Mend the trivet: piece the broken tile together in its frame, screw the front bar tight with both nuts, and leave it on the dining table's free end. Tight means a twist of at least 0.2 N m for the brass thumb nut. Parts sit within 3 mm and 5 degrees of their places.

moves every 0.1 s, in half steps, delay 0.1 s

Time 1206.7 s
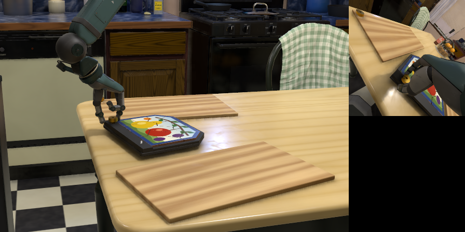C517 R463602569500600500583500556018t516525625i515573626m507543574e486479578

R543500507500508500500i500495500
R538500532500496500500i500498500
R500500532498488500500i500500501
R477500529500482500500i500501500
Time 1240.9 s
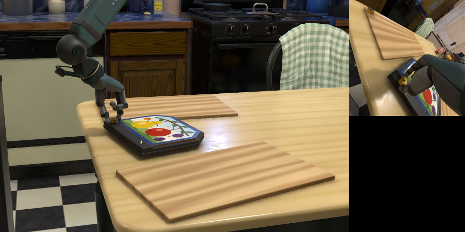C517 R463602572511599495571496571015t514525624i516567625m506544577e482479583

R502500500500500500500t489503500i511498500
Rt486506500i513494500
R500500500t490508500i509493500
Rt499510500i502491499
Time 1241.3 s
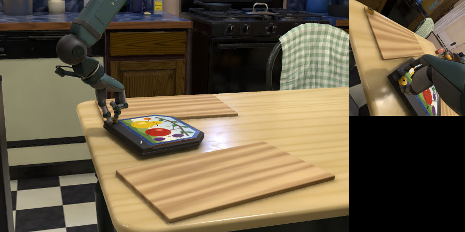C517 R464602572511599495571496571008t501530625i530562625m506544577e482479583

R500500498t508514499i495487497
Rt512515497i492484494
Rt514510499i493488496
Rt513510498
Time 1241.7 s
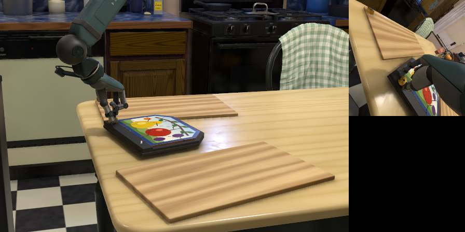C517 R464602572511599495571496571002t504534625i528558625m506544577e482479583

hold
Rt513511497i494488494
hold
Rt513512496i494488494
hold
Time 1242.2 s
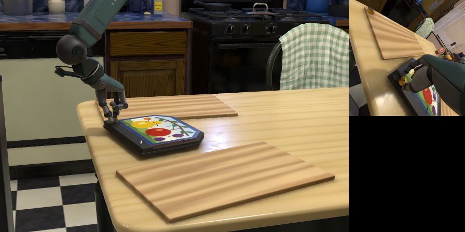C517 R464602572511599495570496571004t505533624i525559625m506544577e482479583

Rt514513496i495487495
Ri496487495
Rt504498500i499502500
Rt503495501i501505500
Rt502495501i502505500
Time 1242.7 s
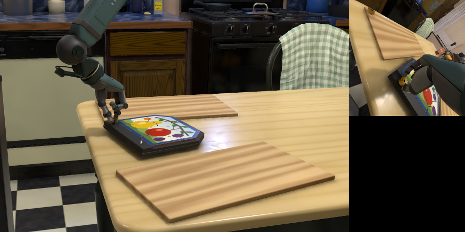C517 R463602572511599495570496571008t506530624i522562625m506544577e482479583

Rt499497500i503502500
Rt495501500i505499500
Rt492504500i506496500
Rt493505500i506495500
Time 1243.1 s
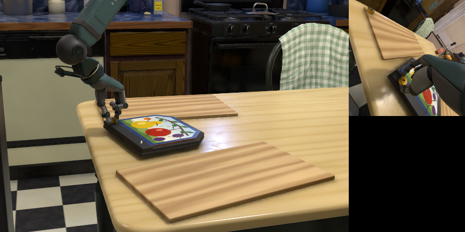C517 R464602572511599495571496571012t504528624i527565625m506544577e482479583

Rt499507500i502494500
Rt506511499i496490498
Rt512515498i492485495
Rt514510499
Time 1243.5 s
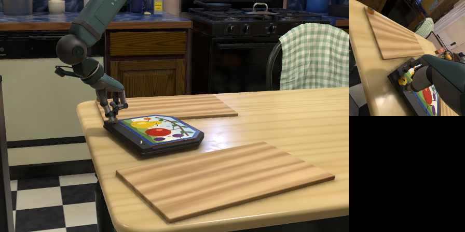C517 R464602572511599495571496571001t502535624i529558625m506544577e482479583

hold
Ri494488495
Rt512510498
hold
Ri494488495
Rt513511498
hold
Rt513512497
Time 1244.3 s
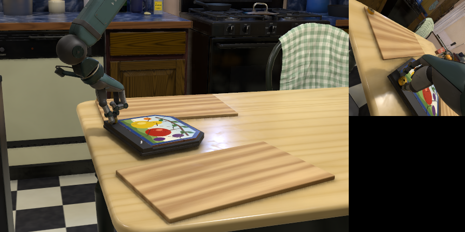C517 R464602572511599495570496571003t504533624i525559625m506544577e482479583

Rt510515496i496486494
Rt506509498i497491496
Rt501500500i501500499
Rt498495500i503504500
Rt501494500i501505500
Rt505494500i496506500
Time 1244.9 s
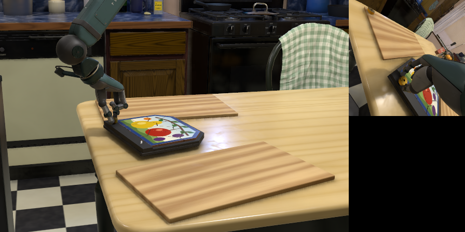C517 R464602572511599495571496571009t503530624i528563625m506544577e482479583

Rt509495500i491505500
Rt510496500i489503500
Rt499501500i501500500
Rt501500500i498501500m500500498
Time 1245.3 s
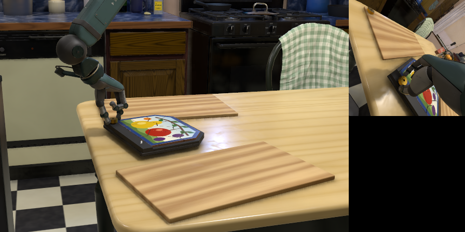C517 R464602572511599495571496571016t512525624i518568625m506544577e482479583

Rt503500500i496501500m500499497
Ri495501500
R500500500502504502500
R500500498504508504500
